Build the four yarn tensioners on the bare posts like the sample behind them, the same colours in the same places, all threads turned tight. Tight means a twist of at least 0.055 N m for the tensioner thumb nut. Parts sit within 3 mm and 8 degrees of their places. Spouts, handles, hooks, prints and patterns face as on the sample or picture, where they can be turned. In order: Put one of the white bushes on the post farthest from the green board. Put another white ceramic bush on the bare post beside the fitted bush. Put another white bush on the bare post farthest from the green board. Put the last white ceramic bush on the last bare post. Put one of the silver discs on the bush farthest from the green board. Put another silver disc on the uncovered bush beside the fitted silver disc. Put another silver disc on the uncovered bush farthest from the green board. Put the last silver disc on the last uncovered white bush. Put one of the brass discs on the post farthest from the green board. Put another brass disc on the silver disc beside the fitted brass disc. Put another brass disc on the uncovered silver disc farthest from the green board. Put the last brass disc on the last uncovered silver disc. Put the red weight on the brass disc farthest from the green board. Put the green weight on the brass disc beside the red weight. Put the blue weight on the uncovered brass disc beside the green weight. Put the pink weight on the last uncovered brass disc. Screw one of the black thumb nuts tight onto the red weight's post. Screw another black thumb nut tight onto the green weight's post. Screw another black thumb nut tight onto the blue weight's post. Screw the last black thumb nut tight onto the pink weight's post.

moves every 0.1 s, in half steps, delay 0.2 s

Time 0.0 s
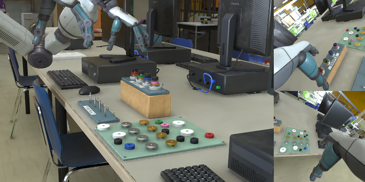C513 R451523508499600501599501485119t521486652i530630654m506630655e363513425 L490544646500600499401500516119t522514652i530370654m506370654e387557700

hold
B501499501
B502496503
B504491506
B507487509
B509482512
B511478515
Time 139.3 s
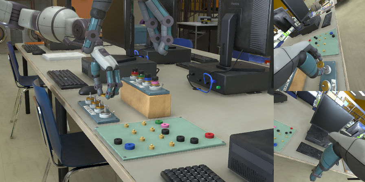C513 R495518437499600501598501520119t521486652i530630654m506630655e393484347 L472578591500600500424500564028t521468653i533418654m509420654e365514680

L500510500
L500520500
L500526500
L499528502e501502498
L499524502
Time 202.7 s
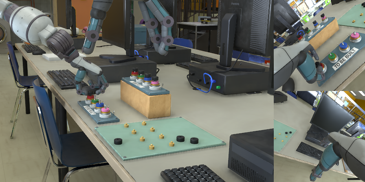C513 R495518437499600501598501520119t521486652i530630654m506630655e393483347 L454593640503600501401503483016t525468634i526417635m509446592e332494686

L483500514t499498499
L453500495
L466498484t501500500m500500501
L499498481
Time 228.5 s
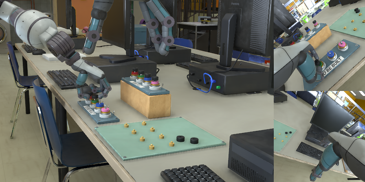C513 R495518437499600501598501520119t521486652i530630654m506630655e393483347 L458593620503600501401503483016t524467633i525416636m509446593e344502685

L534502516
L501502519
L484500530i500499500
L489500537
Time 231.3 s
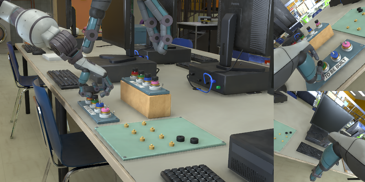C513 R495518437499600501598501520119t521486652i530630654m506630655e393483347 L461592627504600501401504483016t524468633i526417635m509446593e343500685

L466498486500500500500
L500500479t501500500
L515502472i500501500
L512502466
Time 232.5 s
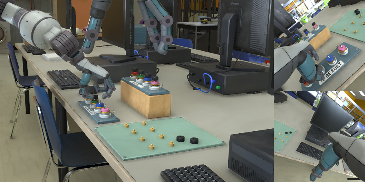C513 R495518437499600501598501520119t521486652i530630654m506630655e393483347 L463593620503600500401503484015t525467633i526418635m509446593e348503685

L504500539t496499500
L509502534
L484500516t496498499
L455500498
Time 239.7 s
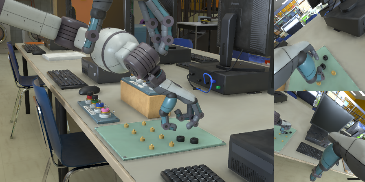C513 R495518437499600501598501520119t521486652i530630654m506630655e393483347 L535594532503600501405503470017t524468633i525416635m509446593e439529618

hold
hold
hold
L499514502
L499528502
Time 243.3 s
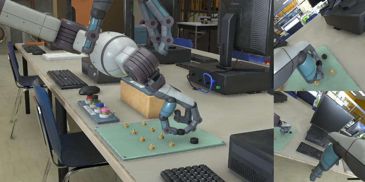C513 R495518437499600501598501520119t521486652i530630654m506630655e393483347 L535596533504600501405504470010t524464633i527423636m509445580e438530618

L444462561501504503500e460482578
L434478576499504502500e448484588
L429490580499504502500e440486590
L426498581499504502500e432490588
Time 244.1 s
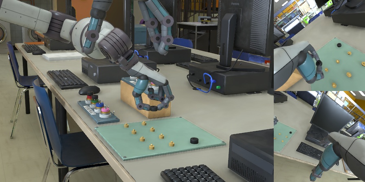C513 R495518437499600501598501520119t521486652i530630654m506630655e393483347 L513584557504600500404504474010t524464633i527423636m509445580e420523647

L427500579499504502500e412480570
L427500579499504502500e410476565
L427500579501504503500e406474563
L427500579e402474558
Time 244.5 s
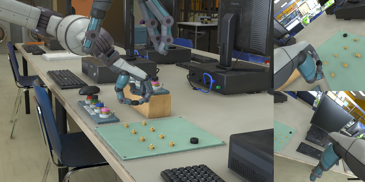C513 R495518437499600501598501520119t521486652i530630654m506630655e393483347 L498584574504600501403504477010t524464633i527423636m509445580e403519663

L427500579499504502500e395470554
L427500579499504502500e393464551
L428498577499504502500e395462543
L439498567500504500500e405468532
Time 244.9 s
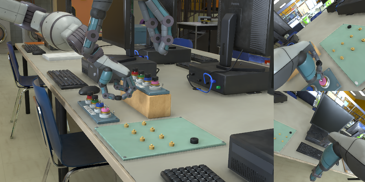C513 R495518437499600501598501520119t521486652i530630654m506630655e393483347 L481584592504600500402504480010t524464633i527423636m509445580e376512678

L451500556e424470522
L466500538499502502500e447476514
L478500524499502502500
L488500514
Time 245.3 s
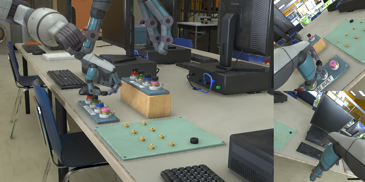C513 R495518437499600501598501520119t521486652i530630654m506630655e393483347 L469584606504600500402504482010t524464633i527423636m509445580e360505683

L494500506
L499500502
hold
hold
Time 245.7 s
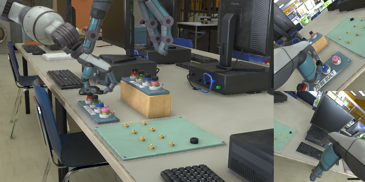C513 R495518437499600501598501520119t521486652i530630654m506630655e393483347 L466584608504600500401504483010t524464633i527423636m509445580e357504684

hold
L499506502
L499514502
L499520502
L500520500
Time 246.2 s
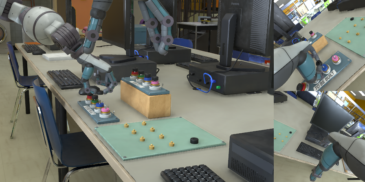C513 R495518437499600501598501520119t521486652i530630654m506630655e393483347 L466585608504600500401503483010t524464633i527423636m509445580e357504684

L500516500
L500514500
L500512500
L500514500
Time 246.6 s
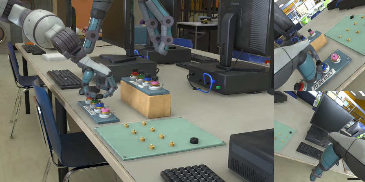C513 R495518437499600501598501520119t521486652i530630654m506630655e393483347 L466589608504600500402503483010t524464633i527423636m509445580e357506683

L500514500
L500512500
L500508500
hold
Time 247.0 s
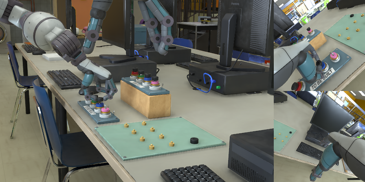C513 R495518437499600501598501520119t521486652i530630654m506630655e393483347 L466592608504600500401503483010t524464633i527423636m509445580e357507683

L499504502
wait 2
Lt501497500i500503499m500499499
L501506498t500499500i500501500m500500499
L507508488t500501500i500499500m500501500
L512508477m500501501
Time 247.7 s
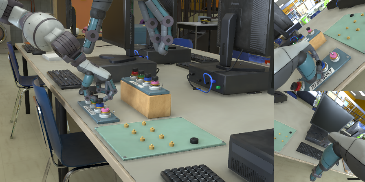C513 R495518437499600501598501520119t521486652i530630654m506630655e393483347 L466592608504600500402504483010t525464633i527423635m509445580e357508683

L521508478t501501500i500499500
L527506485t502501500i500498500
L513502500t502503500i500497500
L497500514t502502499
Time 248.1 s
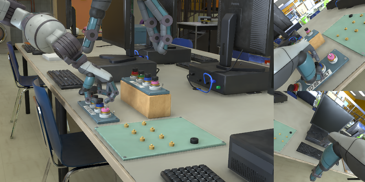C513 R495518437499600501598501520119t521486652i530630654m506630655e393483347 L468593605504600500401503483013t523467634i527422636m509446581e361510682

L490500526i500498500
L493500535t500500499
L504500534
L509500530e491486504
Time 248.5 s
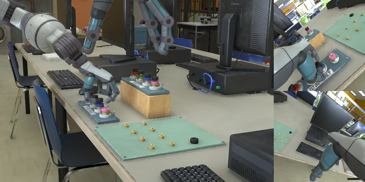C513 R495518437499600501598501520119t521486652i530630654m506630655e393483347 L467593608504600500401504483017t525470633i527419636m509446581e359509682

L482500513t499499499e481484506
L453498495t499499499
L466500484t499498500i499498500m500500504
L502498480m500500507
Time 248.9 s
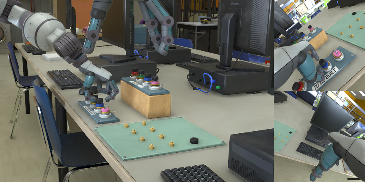C513 R495518437499600501598501520119t521486652i530630654m506630655e393484347 L464593612504600500402503483017t525469632i527419636m509445581e353506684

L517502473t500498501m500500507
L512502466i500501499m500500505
L498500467502502501500
L491500470i501502499
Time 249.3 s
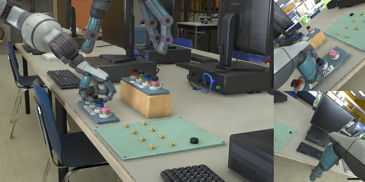C513 R495518437499600501598501520119t521486652i530630654m506630655e393484347 L464593608504600500402504483016t524467633i525415636m509446588e356507683

L518500487
L545500504
L534500516i500501500m500500501
L500500521m500500502e488486505
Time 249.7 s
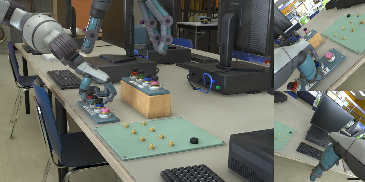C513 R495518437499600501598501520119t521486652i530630654m506630655e393484347 L466593604504600501401504484015t524467633i526417635m509446589e360510682

L485500528i499500500
L490500535t498498499
L505500537t497498499
L510500533t498497499
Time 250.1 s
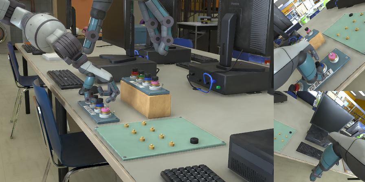C513 R495518437499600501598501520119t521486652i530630654m506630655e393484347 L467593608503600501401503484016t526468634i526417635m509446591e360509682

L483500514
L453500495
L466500484t501500500m500500501
L499500481t501501500
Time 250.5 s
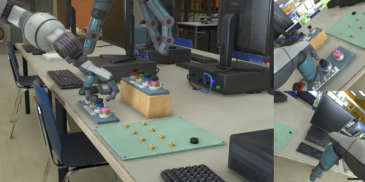C513 R496518437499600501598501520119t521486652i530630654m506630655e393484347 L464593612503600500401503484014t523466633i526417635m509446591e353506684

L517500473m500500501
L512502466m500500501
L499500465e523508495
L491500470e518504496
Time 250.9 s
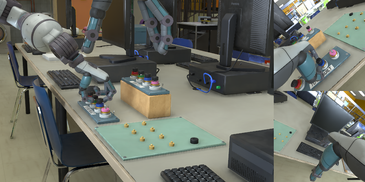C513 R495518437499600501598501520119t521486652i530630654m506630655e393484347 L464593608504600500401504484015t524466633i525415635m509446592e356508683

L517498489i500502500e523504495
L545500504e532508492
L535500515
L500502521
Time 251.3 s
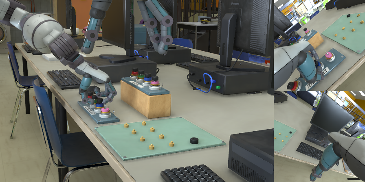C513 R495518437499600501598501520119t521486652i530630654m506630655e393483347 L466593604504600501401504484015t524467633i526417635m509446592e360509682

L485500531i500499500
L489502537t497499500
L505502537t497498500
L511502531
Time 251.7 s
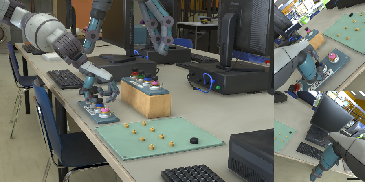C513 R495518437499600501598501520119t521486652i530630654m506630655e393483347 L467593608503600501401503484016t526468634i526417635m509446592e360509682

L483502514
L453500495
L465498485
L499498481t501500500
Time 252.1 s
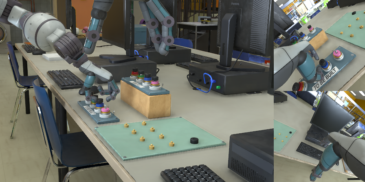C513 R496518437499600501598501520119t521486652i530630654m506630655e393483347 L466593612503600500401503484015t523467634i526417635m509446592e355507683

L517502473i500501500
L514502466e532508495
L498500467
L491498470i500502499
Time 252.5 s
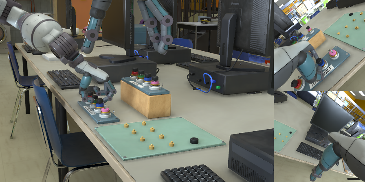C513 R495518437499600501598501520119t521486652i530630654m506630655e393483347 L464593608504600500401504484015t524466634i525415636m509446592e355508683

L517500486
L545500504
L534500516
L500502521
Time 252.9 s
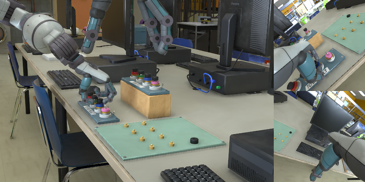C513 R495518437499600501598501520119t521486652i530630654m506630655e393483347 L468593604504600501401504484015t524466634i526417635m509446592e362510682

L485500528
L489500537t497498499
L504502539i500500501
L514502533t498497499
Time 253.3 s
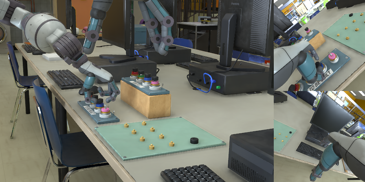C513 R495518437499600501598501520119t521486652i530630654m506630655e393484347 L467593608503600501401503484017t526468634i526417635m509446592e360509682

L513500518
hold
hold
Lt501499500
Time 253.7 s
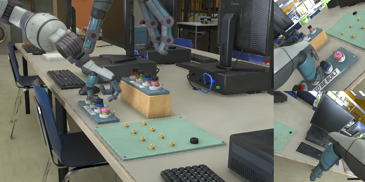C513 R495518437499600501598501520119t521486652i530630654m506630655e393483347 L469593613503600500401503484015t523466633i526417636m509446592e357507683

L496500500
L470498493
L449496486t501500500
L467496482t501501500e486492504
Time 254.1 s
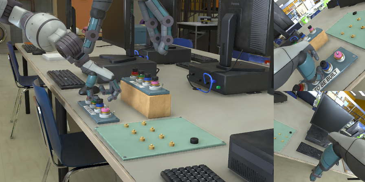C513 R495518437499600501598501520119t521486652i530630654m506630655e393483347 L468593613504600500401504484014t523466633i526417636m509446592e357507683

L502498480e517500498
L517500473t500501500i500501499
L510502465
L496500466
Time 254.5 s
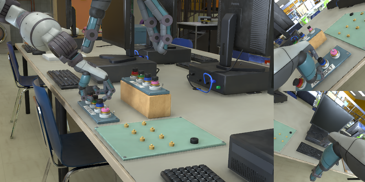C513 R495518437499600501598501520119t521486652i530630654m506630655e393483347 L464592610504600500401504484015t524466633i525415636m509446592e354506684

L491500470
L517500489i501502498
L545500504i501503498
L535500515i500501500
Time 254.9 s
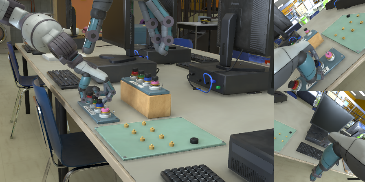C513 R495518437499600501598501520119t521486652i530630654m506630655e393483347 L464592603503600501401503484015t524466633i525416635m509446592e359509682

L500502521i500499501
L485500528
L489500537t497499500
L505502537
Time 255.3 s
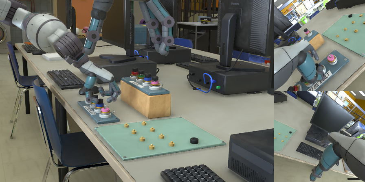C513 R495518437499600501598501520119t521486652i530630654m506630655e393483347 L467592606503600501401503484016t526468634i526417635m509446592e360509682

L511502531t498498499
L483500514t499498499e478484506
L455500496e468484508
L467498485
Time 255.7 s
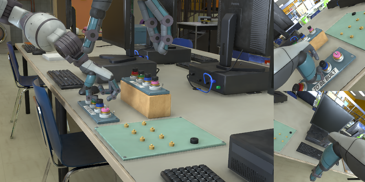C513 R495518437499600501598501520119t521486652i530630654m506630655e393483347 L467593612503600500401503484015t523466633i526417635m509446592e355507683

L499500481t501501500
L515500472i500501500
L511502467i500503499
L498500467
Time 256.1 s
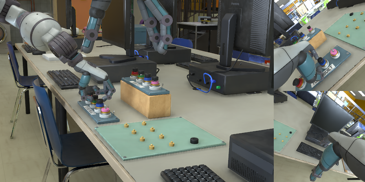C513 R495518437499600501598501520119t521486652i530630654m506630655e393484347 L464592609504600500401504484016t524466633i526415636m509446592e354506684

L491500470i500503499
L518500487
L545500504
L534500516i499500500
